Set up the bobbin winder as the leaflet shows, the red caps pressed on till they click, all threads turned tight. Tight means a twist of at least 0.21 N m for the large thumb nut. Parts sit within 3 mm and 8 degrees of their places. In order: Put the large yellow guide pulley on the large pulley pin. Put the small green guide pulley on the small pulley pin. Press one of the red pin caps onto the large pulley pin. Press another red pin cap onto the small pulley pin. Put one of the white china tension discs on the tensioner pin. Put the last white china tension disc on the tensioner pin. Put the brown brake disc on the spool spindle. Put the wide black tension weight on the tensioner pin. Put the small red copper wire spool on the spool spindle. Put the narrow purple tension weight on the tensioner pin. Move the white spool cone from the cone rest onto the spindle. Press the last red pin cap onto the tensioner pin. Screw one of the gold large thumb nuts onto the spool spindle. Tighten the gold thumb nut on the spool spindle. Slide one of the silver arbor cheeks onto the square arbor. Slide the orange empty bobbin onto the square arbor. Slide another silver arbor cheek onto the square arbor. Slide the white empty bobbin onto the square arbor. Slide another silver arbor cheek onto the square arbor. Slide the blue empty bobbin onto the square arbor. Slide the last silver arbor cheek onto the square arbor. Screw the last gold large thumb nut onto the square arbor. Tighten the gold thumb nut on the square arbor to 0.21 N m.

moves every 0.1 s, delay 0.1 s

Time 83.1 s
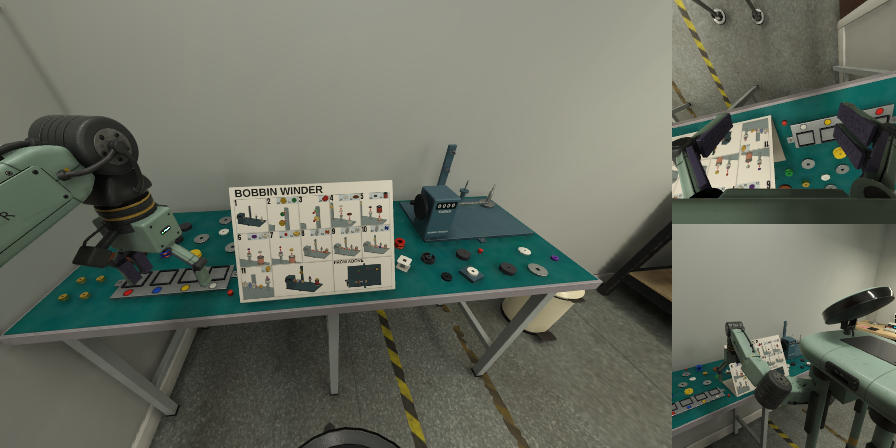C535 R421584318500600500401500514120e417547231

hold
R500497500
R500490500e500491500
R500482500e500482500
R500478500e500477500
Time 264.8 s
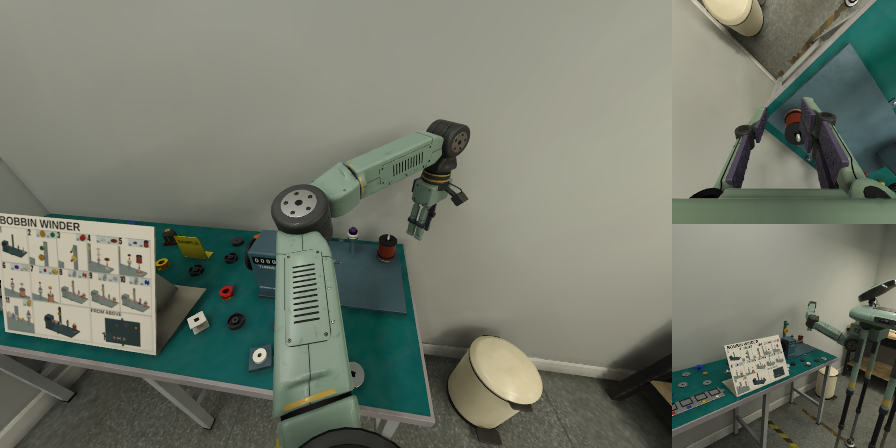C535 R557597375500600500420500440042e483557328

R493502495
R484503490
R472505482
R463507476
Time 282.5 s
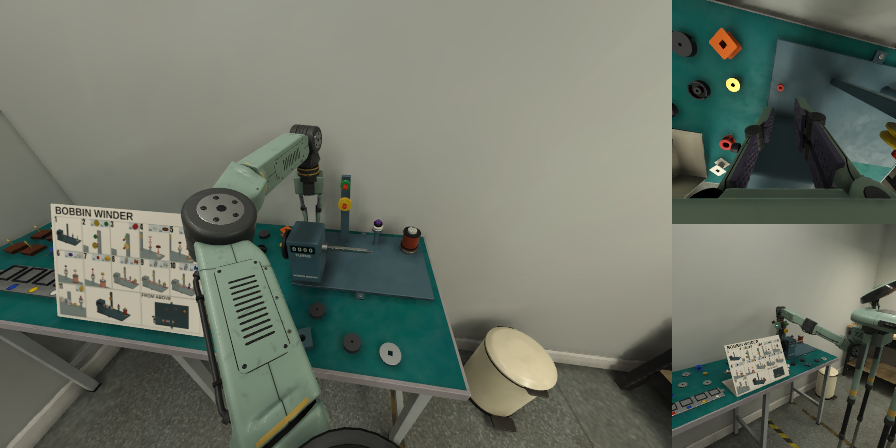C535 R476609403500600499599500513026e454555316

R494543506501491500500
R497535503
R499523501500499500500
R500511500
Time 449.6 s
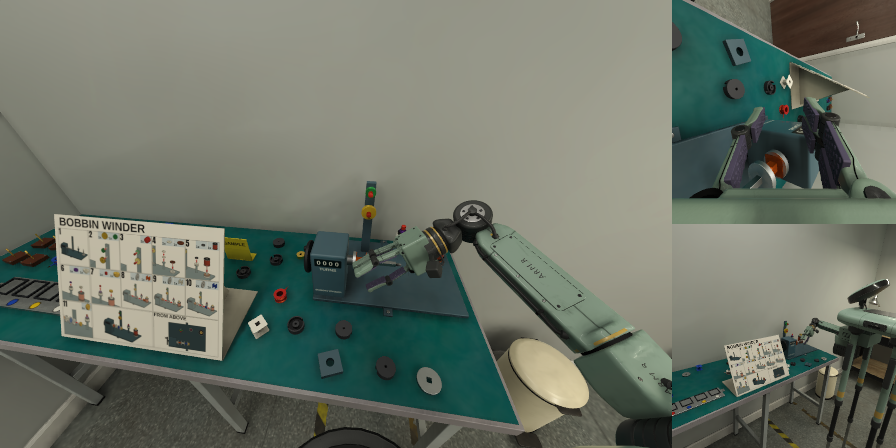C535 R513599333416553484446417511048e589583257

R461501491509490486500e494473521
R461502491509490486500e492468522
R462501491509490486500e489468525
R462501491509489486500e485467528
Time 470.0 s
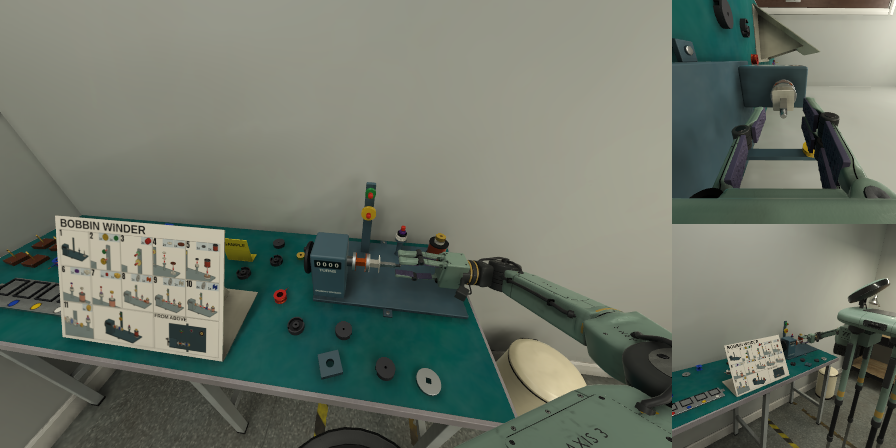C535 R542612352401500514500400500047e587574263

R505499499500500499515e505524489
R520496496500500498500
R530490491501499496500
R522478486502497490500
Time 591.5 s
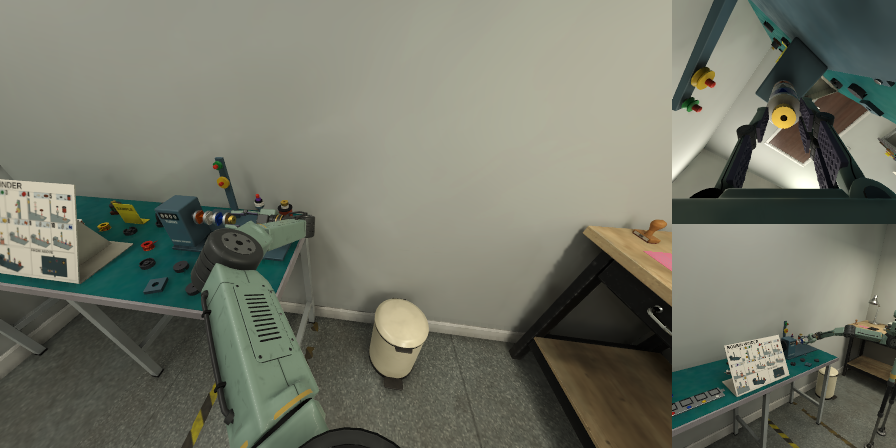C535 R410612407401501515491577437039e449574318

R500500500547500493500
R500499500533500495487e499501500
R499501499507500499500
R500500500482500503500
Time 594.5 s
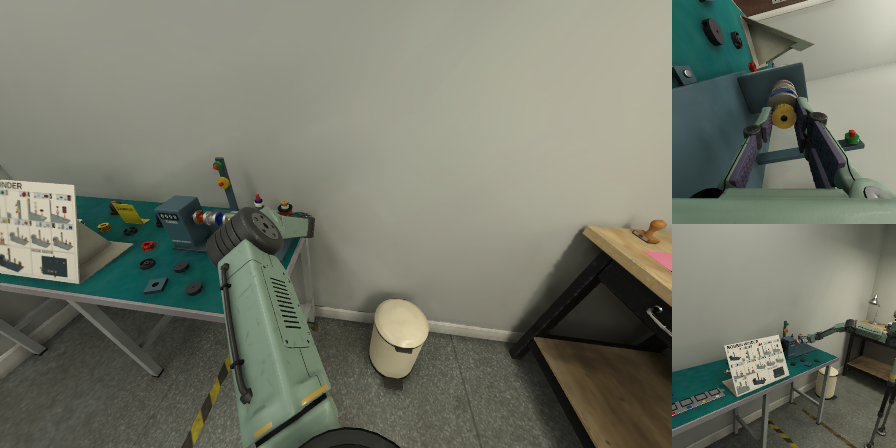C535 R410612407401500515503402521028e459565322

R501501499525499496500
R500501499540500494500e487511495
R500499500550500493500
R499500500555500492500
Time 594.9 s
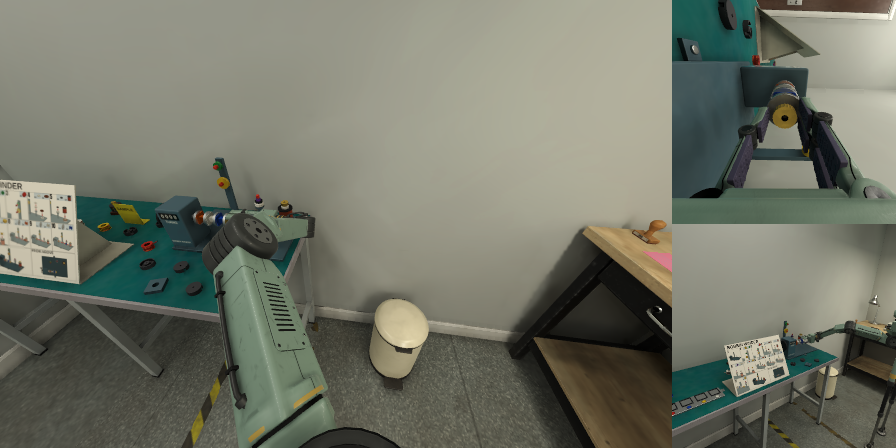C535 R410612406401500514497402480039e454569320

R500500501557500492500
R500500500556500492500
R500500500556500492500
R499500500557500492500e494507497
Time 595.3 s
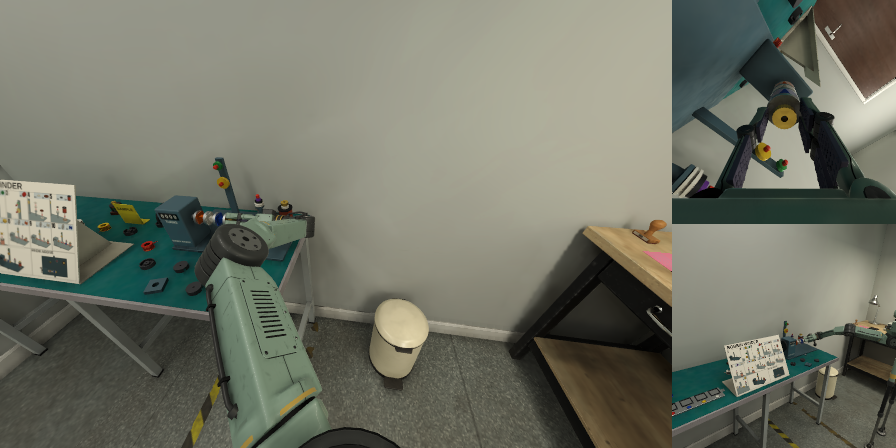C535 R410612406401501514487448416039e450573318

R500500500557500492500e498502499
R500499500556500492500e500499501
R500499500556500492500e500498500
R500500500558500492500e500498499
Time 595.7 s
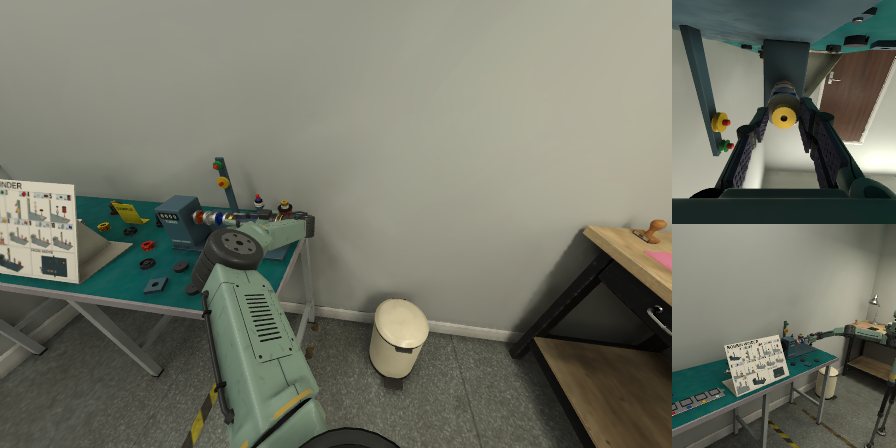C535 R410612406401501515486516402039e450574318

R500500500558500492500e500500500
R500499500557500492500e499500499
R500499500554500492500e501499501
R500500500545500493500
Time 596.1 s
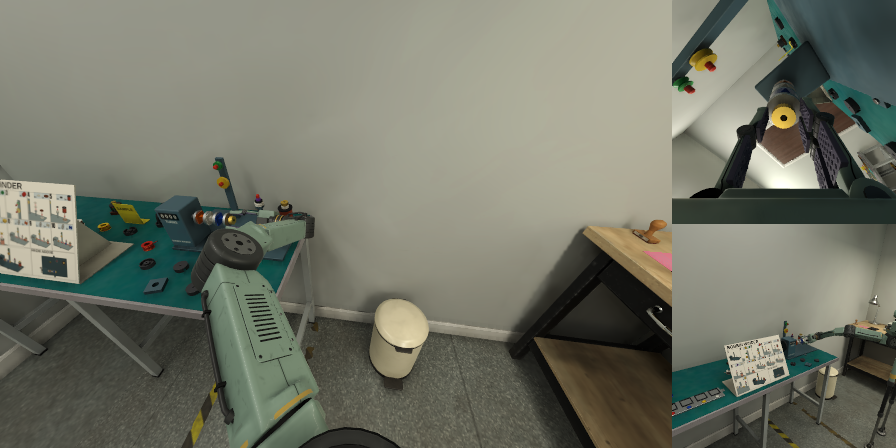C535 R410612406401500515493588454039e450573318

R500500500532500495487e499500499
R500500499507500499500
R500500500483500503500
R500501500463500505500
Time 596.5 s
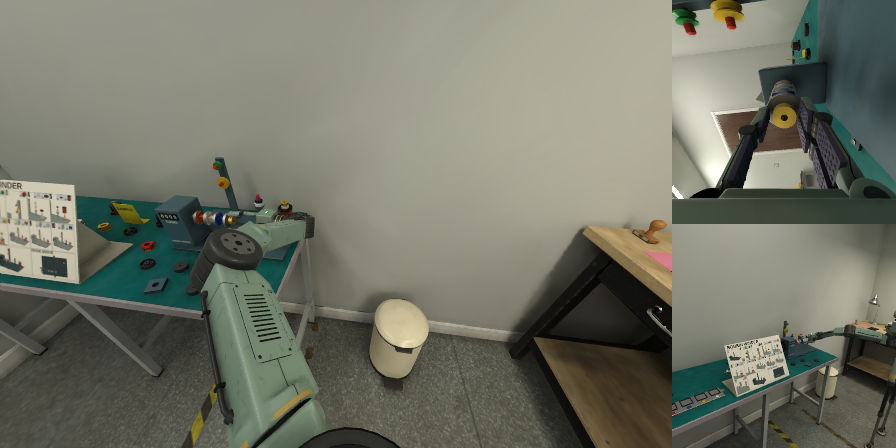C535 R410612406401500515498599486033e450573318

R500500501450500507500
R500500501444500508500
R500501500443500508497
R500501500443500508500e507494503
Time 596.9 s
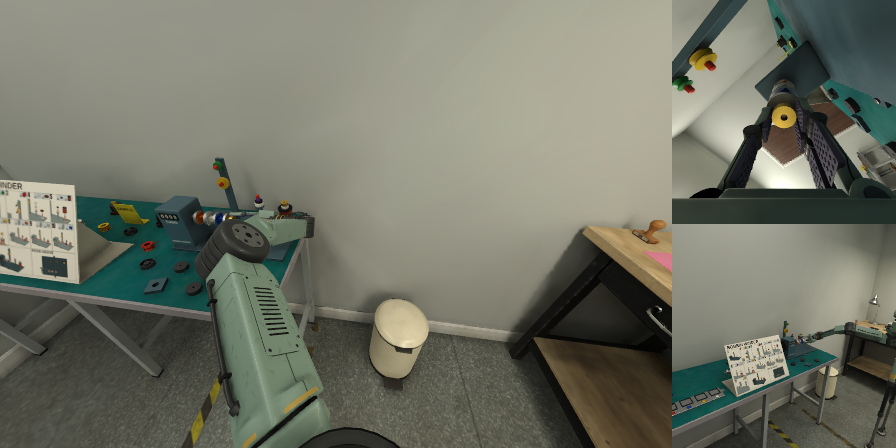C535 R410612406401500515490571430028e453569320

R500501500443500508500e503498501
R500501500442500508500e501501501
R500501500444500508500e502500501
R500501499444500508500e499502500
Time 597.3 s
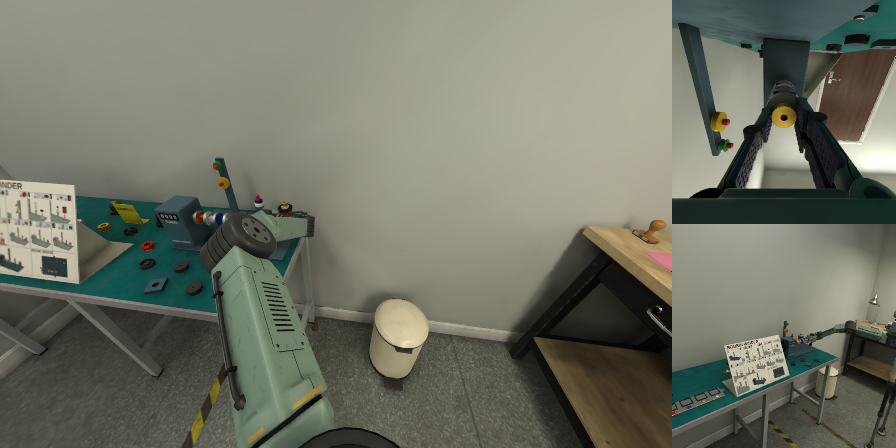C535 R410612407401501514486496401028e455567321

R500502499442500508500e499502500
R500502499443500508500e499502500
R500502499442500508500e502499501
R500501499442500508500e501498500
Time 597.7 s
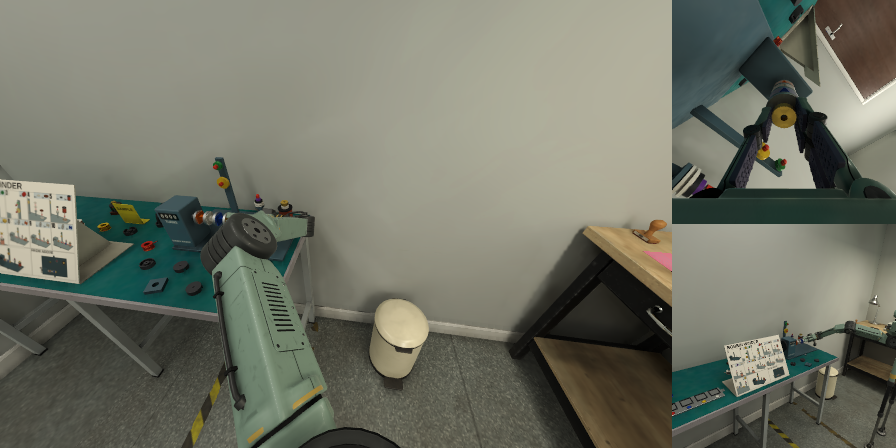C535 R410612407401500514492419443028e456567321

R500501499445500508500
R500501498454500507500
R500501498467500505511e503497501
R501501499492499501500
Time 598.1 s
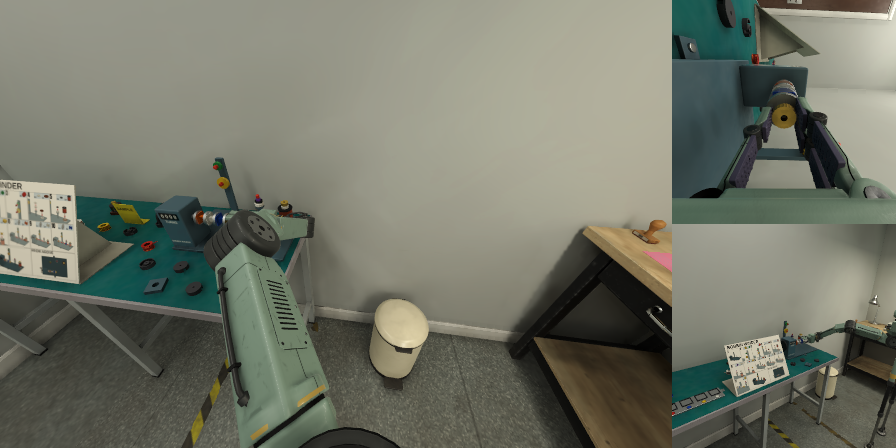C535 R410612407401500515501400503028e457566321

R501501499517499497500
R500500500538500494500
R499500500550500493500
R500499501556500492500
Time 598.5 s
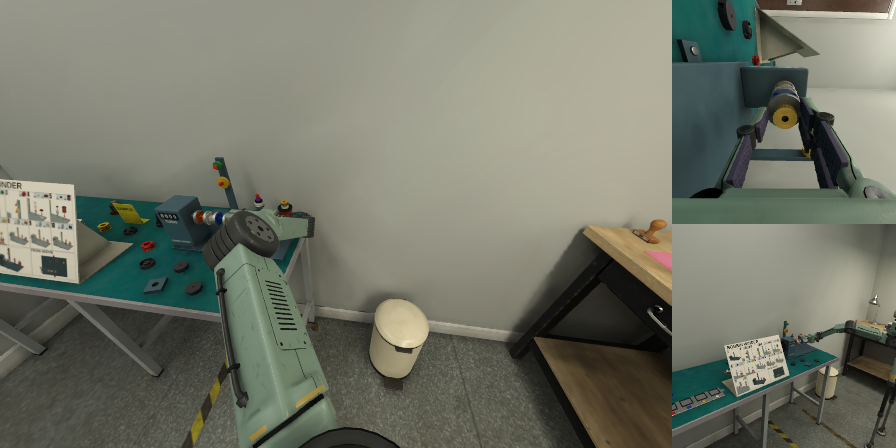C535 R410612406401500514497402481039e455567321

R500499501557500492500
R500500500557500492500e487513494
R500500500557500492500
R500500500557500492500e492509496
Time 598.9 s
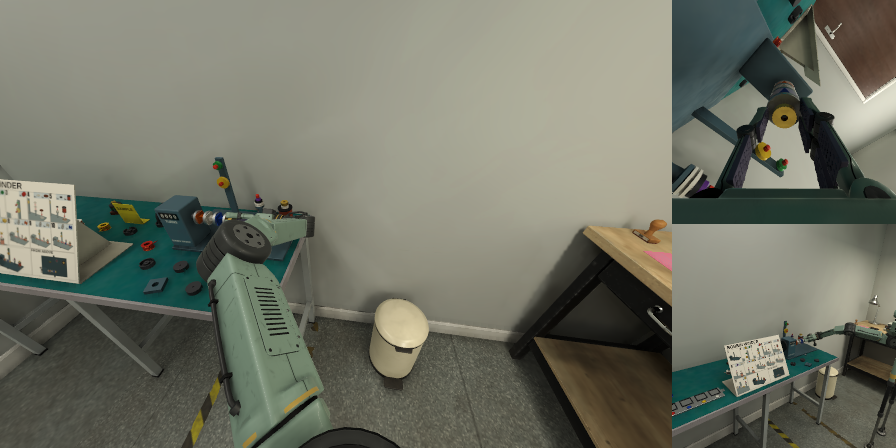C535 R410612406401501514488439421039e452571319

R500500500557500492500
R500499500557500492500e498500498
R499500500556500492500e501495499
R500499500556500492500
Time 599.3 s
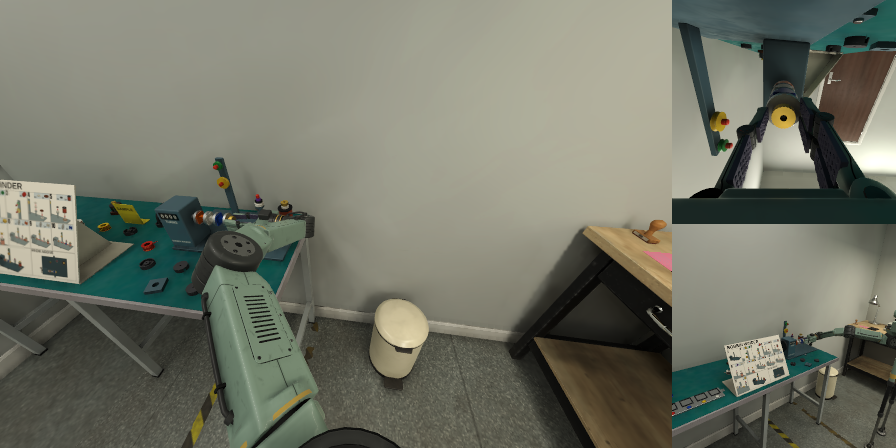C535 R410612406401501515486527405039e450573318

R500500500557500492500e499500499
R500500500557500492500e499499498
R500499500554500492500e500500501
R500500499545500493500e498501499
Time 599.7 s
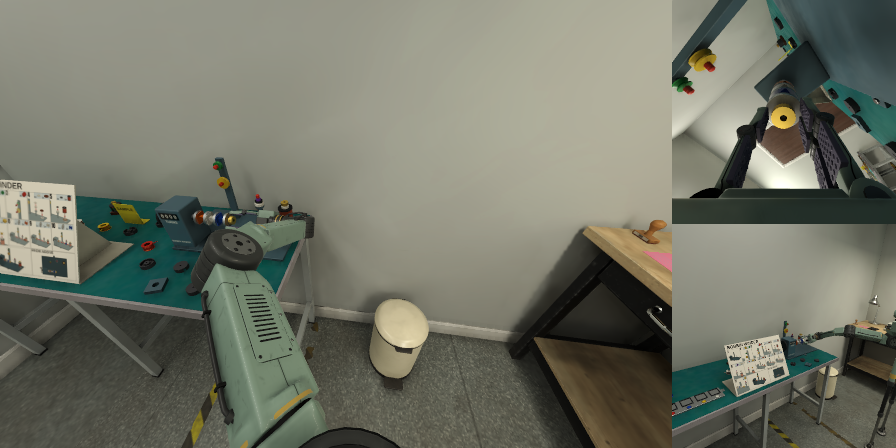C535 R410612407401500515493589454039e449574318

R500500499532500495487e502495501
R500500500509500499500
R500499501485500503500
R500501500465500505500
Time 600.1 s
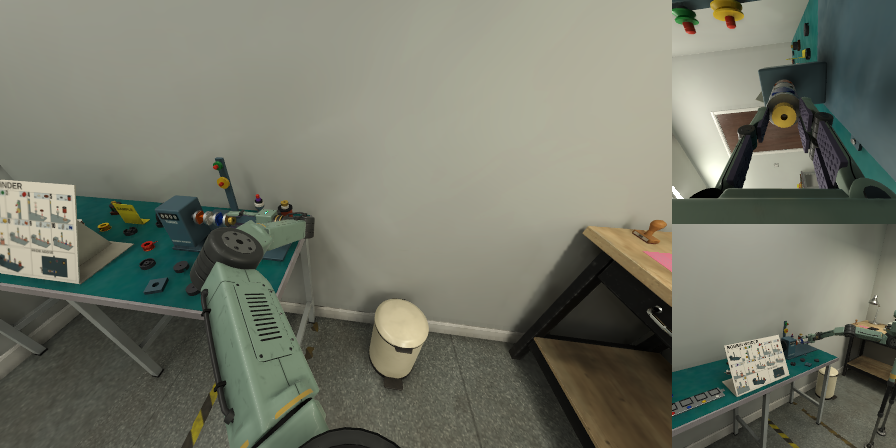C535 R410612406401500515498599484031e450572319

R500500500453500507500
R500501500448500507500
R500501500448500507497
R501501500447500507500e506494502
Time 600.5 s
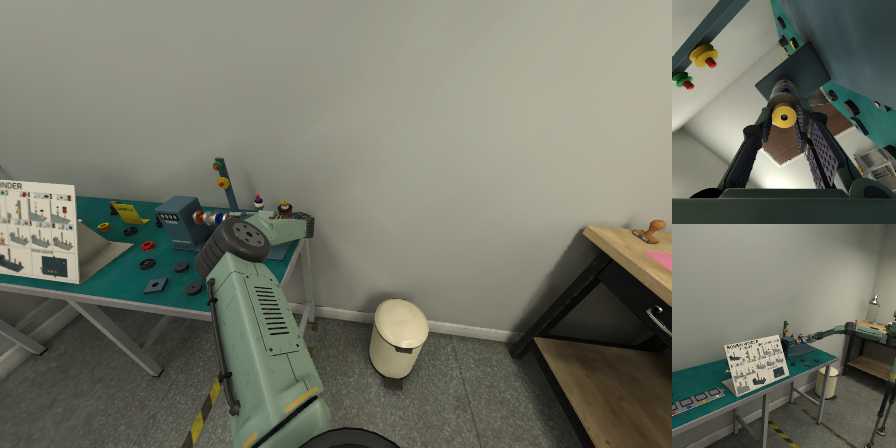C535 R410612406401500515490574434028e453568320

R501501500446500508500e502500501
R500502500447500508500e501502501
R500502499447500508500e501501501
R500502499448500507500e500501501
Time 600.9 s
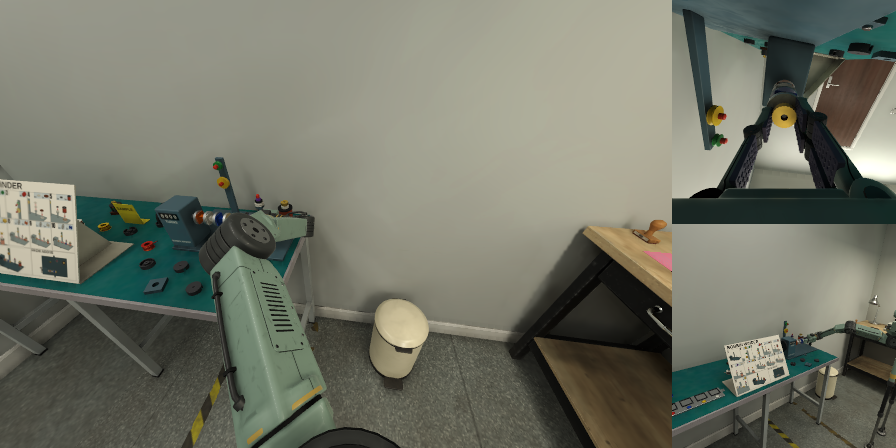C535 R410612407401500515485498401028e455567321

R500502499446500507500e500501501
R500502499448499507500e500502500
R500502499449499507500e501501500
R501501498457500506500
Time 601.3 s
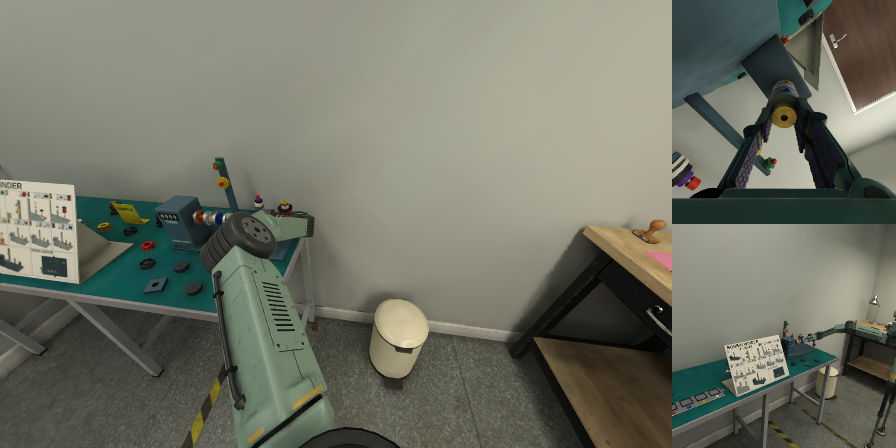C535 R410612407401500515488437423028e456567321

R501501498469500504500e497502499
R500501498483500502500
R500501498493499501500
hold
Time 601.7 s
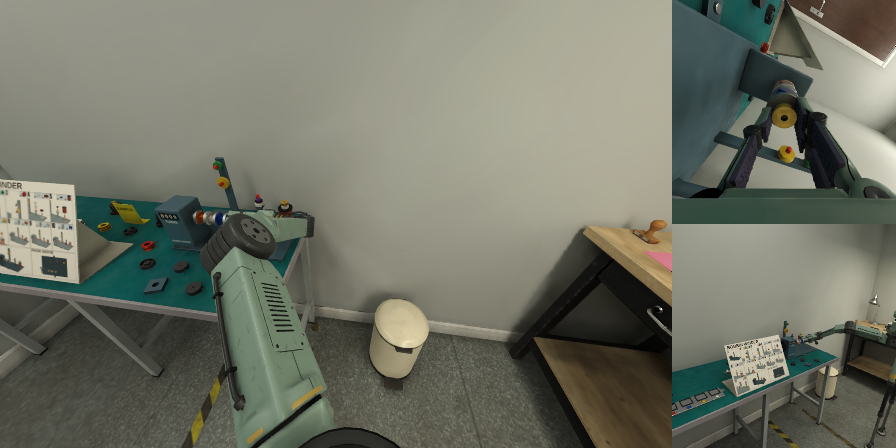C535 R410612407401500515494408461028e455567321

hold
R500500500500500500500
hold
hold
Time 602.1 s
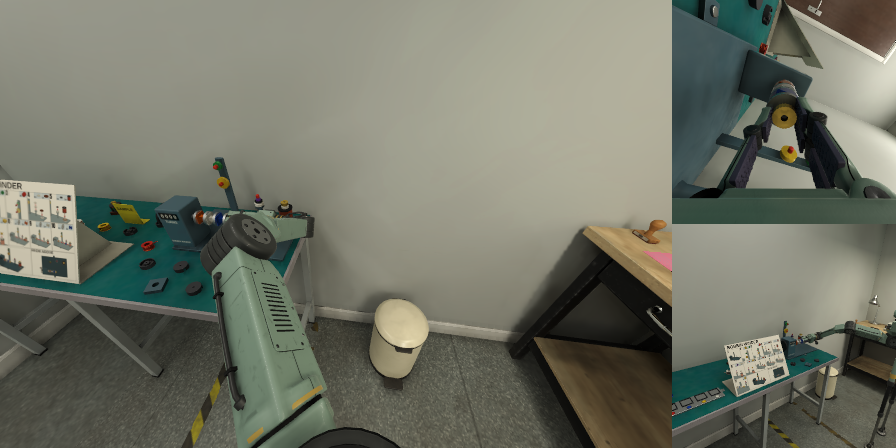C535 R410612407401500515494407462028e455567321

hold
R500500499510499498511
R500501499521499496500
R501501499533500495500
R501500500541500494500
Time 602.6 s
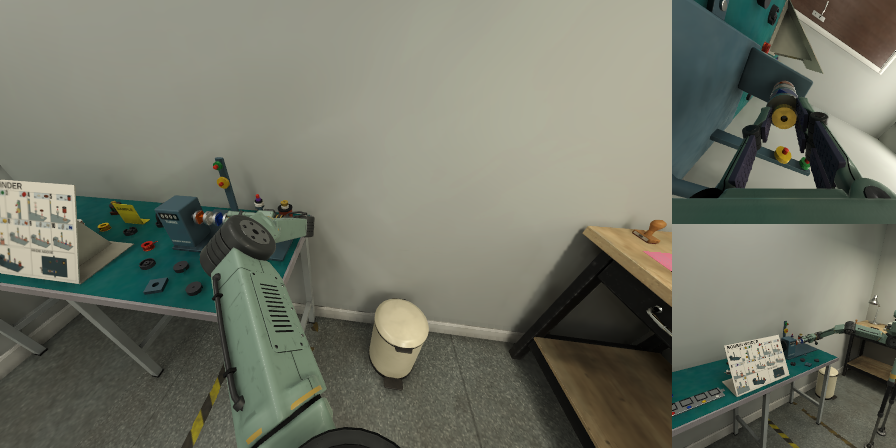C535 R410612406401501514492414450033e455568320

R500499500545500494500
R499499500546500494500
R500500500545500494500e489514495
R500500500545500493500
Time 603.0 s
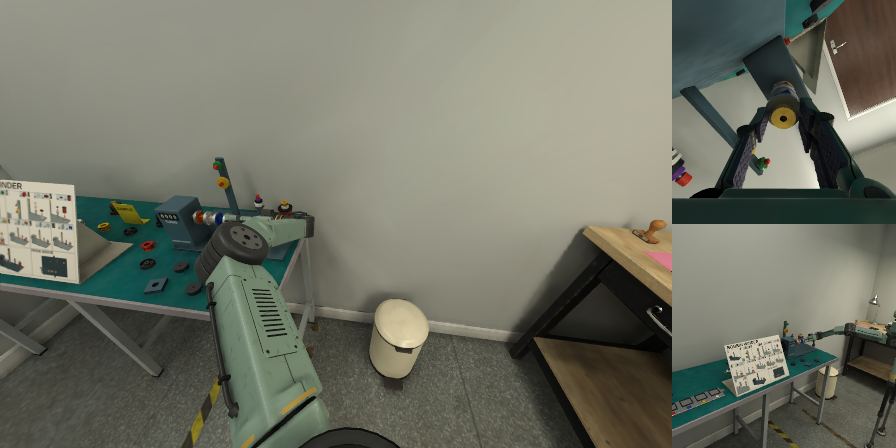C535 R410612406401501514486467407039e450573319

R499500500545500493500e496504498
R500499500545500494500e502496501
R501500500538500495500e503495501
R500500500526500497482
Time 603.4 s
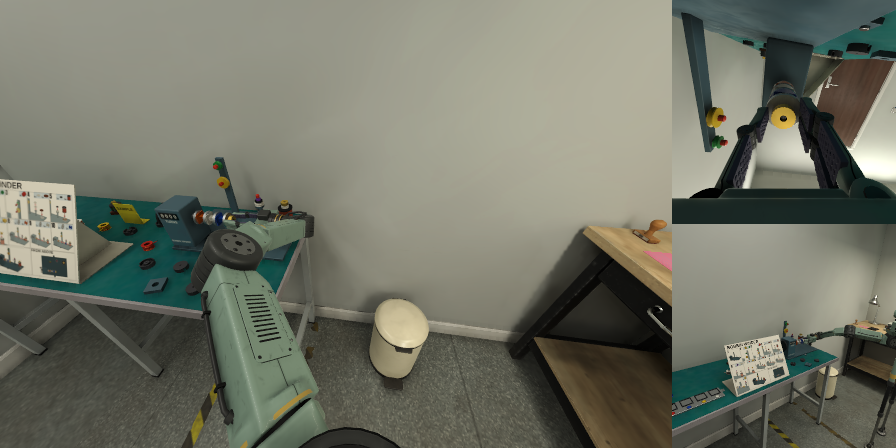C535 R410612406401501515486523404039e450573318

R500500500504500499500
R500500500483500502500
R500500500463500505500
R500501499453500507500
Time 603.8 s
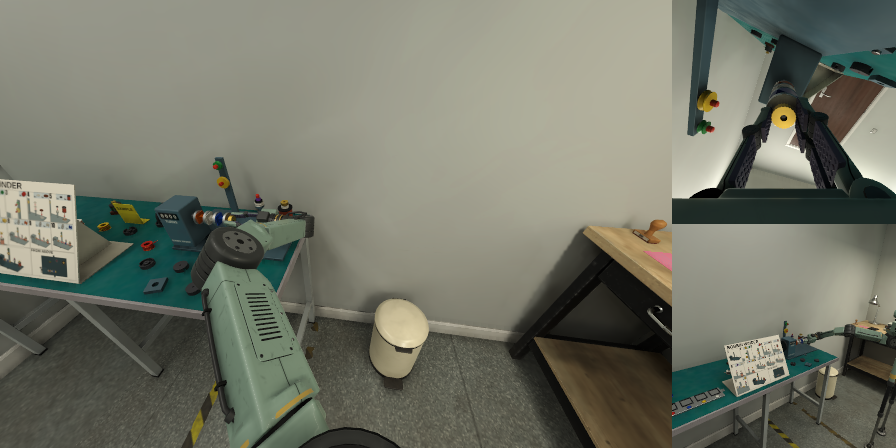C535 R410612407401501515486528405028e451571319

R500501499456500507500
R500501499466500505500
R500501499471500504490
R500501499472500504500
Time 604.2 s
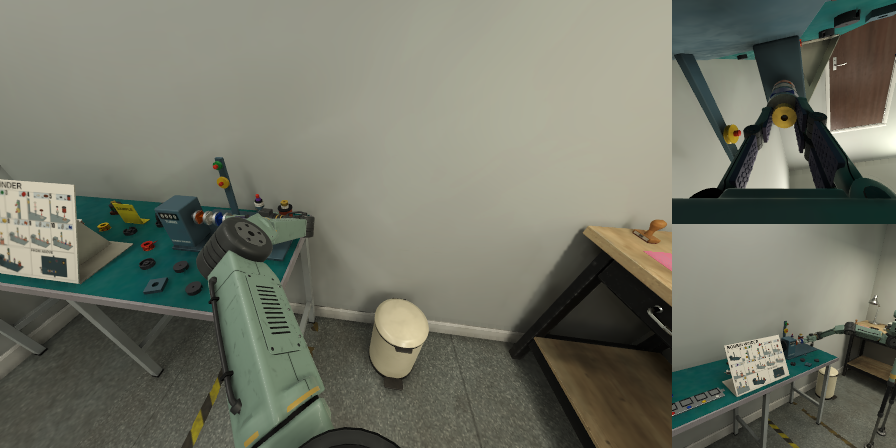C535 R410612407401500515486476404028e454568320

R500501499471500504500
R500501499471499504500e504498502
R500501499471499504500e498503499
R500501499472500504500
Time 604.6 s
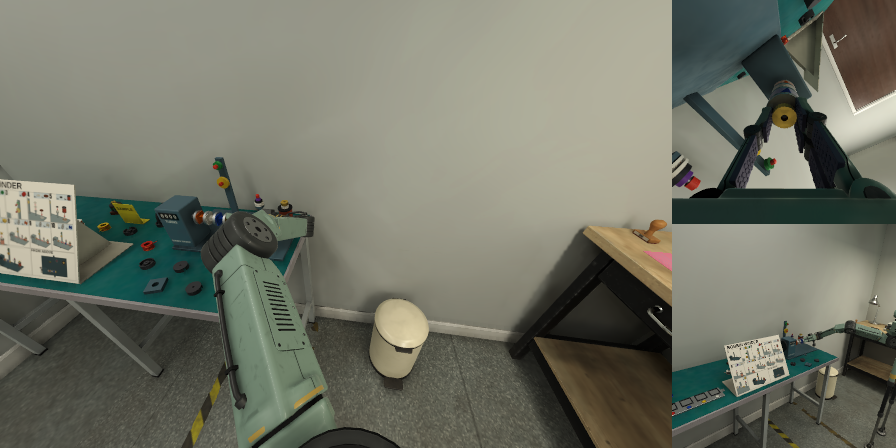C535 R410612407401500514488441420027e456567321

R500500500505500499500e500500500
hold
hold
hold
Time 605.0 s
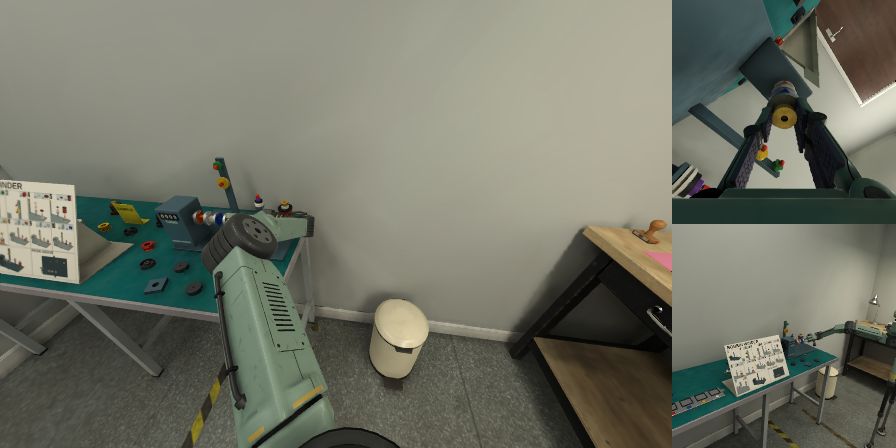C535 R410612407401501514489436424027e456567321

hold
R500500500497500501500
R500500500493500501500
R501500500491500501500
R501500500492500501513
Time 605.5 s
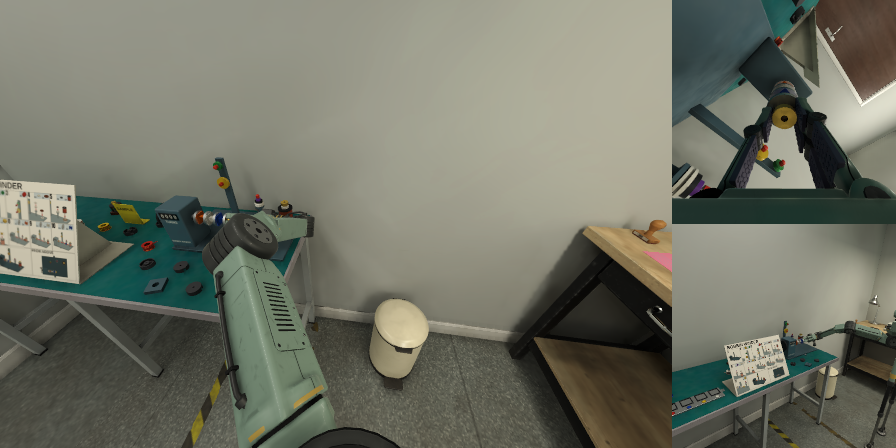C535 R410612407401500514489433426027e456567321

R501500500494500501500e498502499
hold
hold
hold
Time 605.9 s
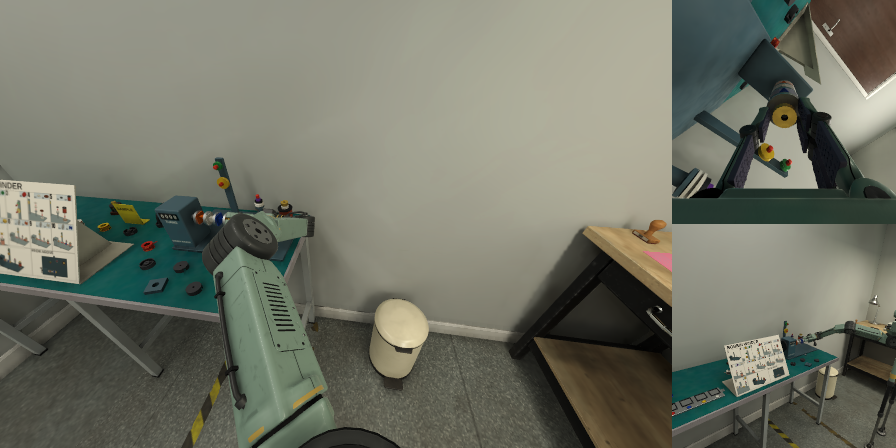C535 R410612407401500514490427432039e456568321

hold
R501500500
R506500499
R514499498
R524495497
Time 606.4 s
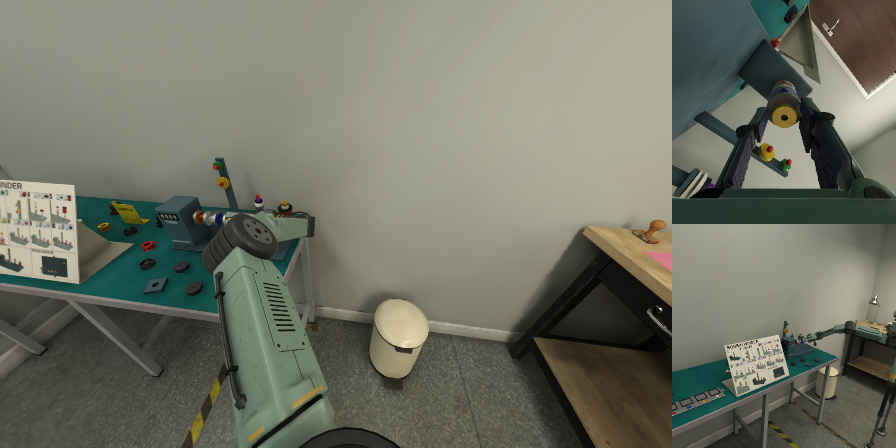C535 R412612406401500514490427432041e456567321

R531490496
R530481496
R524475496
R515477497
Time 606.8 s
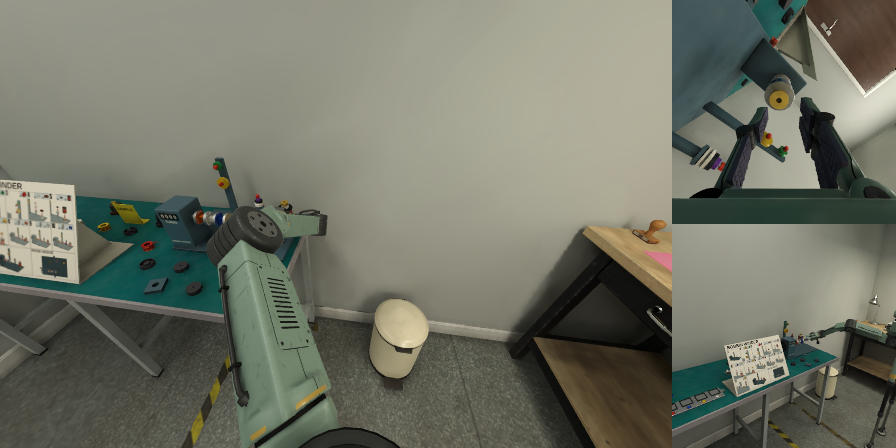C535 R422608405401500514490427432041e459563321

R510483498
R504492500500500500500
hold
hold
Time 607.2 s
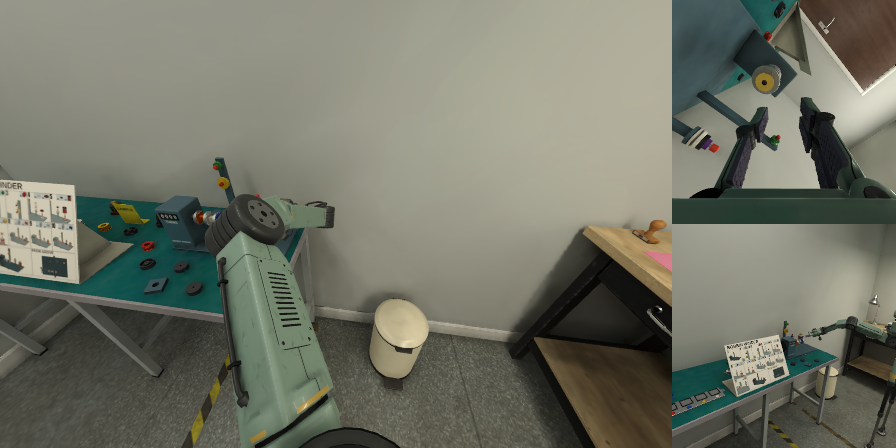C535 R427601404401501514490427432041e460558321

hold
hold
hold
hold
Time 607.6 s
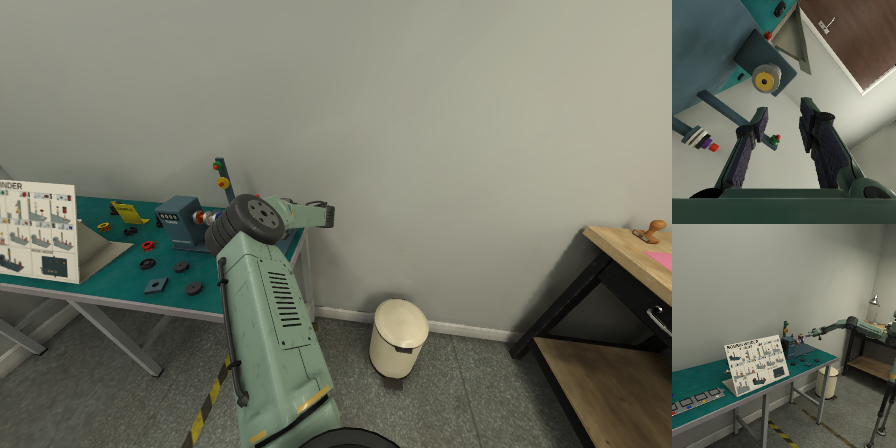C535 R427601404401500514490427432041e460558321

hold
hold
hold
hold
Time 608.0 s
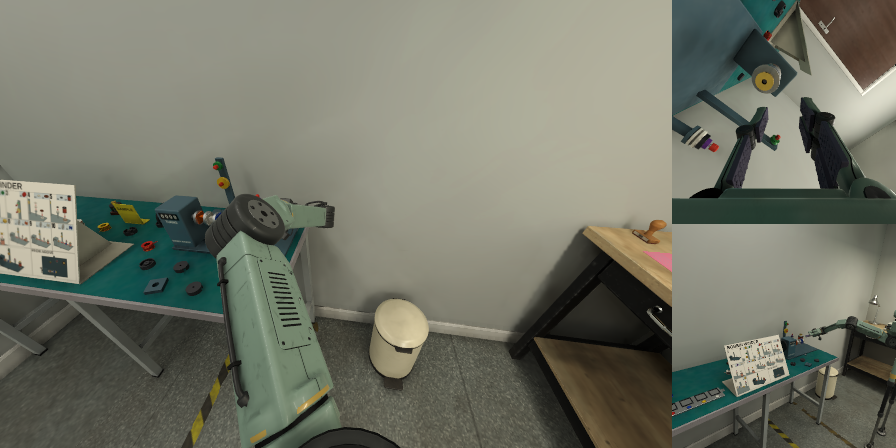C535 R427601404401500514490427432041e460558321

done
